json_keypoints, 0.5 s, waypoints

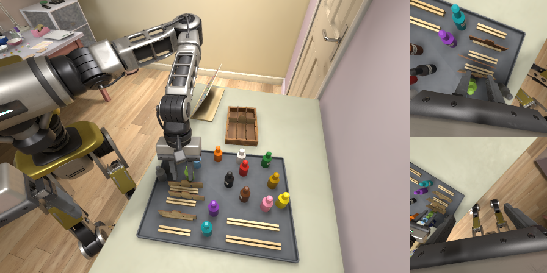R 403 16 267, 0 0 -100, 0 -100 0, 110. L 359 285 80, 22 -19 -96, -66 -75 0, 34. Base. Camera 623 184 560, -54 38 -75, 62 79 -4
{"right": {"points": [402.9, 15.5, 387.1, 402.9, 80.5, 267.1, 402.9, -49.5, 267.1]}, "left": {"points": [332.0, 307.7, 195.3, 340.7, 264.7, 80.4, 376.4, 305.3, 80.6]}, "base": [0.0, 0.0, 0.000]}

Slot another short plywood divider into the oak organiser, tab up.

{"right": {"points": [403.0, 15.5, 387.1, 403.0, 80.6, 267.2, 402.9, -49.4, 267.1]}, "left": {"points": [330.6, 308.9, 168.5, 338.8, 265.8, 53.6, 374.9, 306.1, 53.8]}}
